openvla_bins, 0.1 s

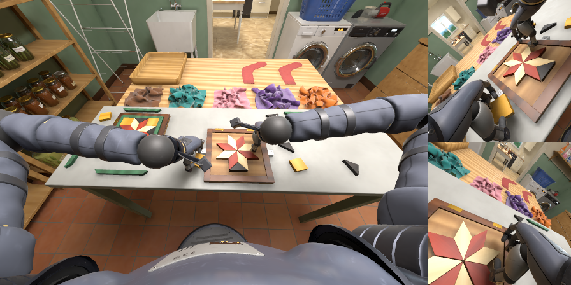R 159 -1 573, -4 58 81, 29 -77 57, 24, tips 16 19 106, 16 74 108, 6 43 73, -10 40 63, -22 40 58. L -64 62 511, 3 61 79, -36 75 -56, 27, tips 16 -18 107, 16 -76 108, 6 -44 65, -10 -41 58, -21 -40 53. Camera 501, 0 -60 -80

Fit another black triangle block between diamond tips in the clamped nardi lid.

145 127 129 127 135 135 66 128 128 128 128 128 128 128 128 128 128 128 129 128 128 128 142 128 128 128 122 117 33 128 128 128 128 128 128 128 128 128 128 128 128 128 128 128
